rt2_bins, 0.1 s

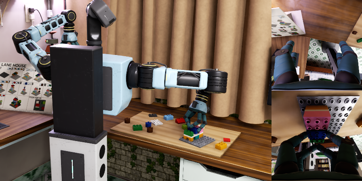R 326 -388 824, -42 19 -89, -44 -90 2, 41, tips 19 -28 130, 19 29 131, -19 6 125, -19 -5 125. L 452 349 1106, 0 0 -100, 0 -100 0, 112, tips 19 66 131, 19 -66 131, -19 -66 131, -19 66 131. Base. Camera -1283 -651 1453, 91 32 -27, 33 -94 1

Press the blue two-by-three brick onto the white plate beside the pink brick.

0 127 128 127 128 128 128 196 128 128 128 128 128 128 128 128 128 128 128 128 128 128 128 128 128 128 0 128 128 128 128 128 128 128 128 128 128 128 128 128 128 128
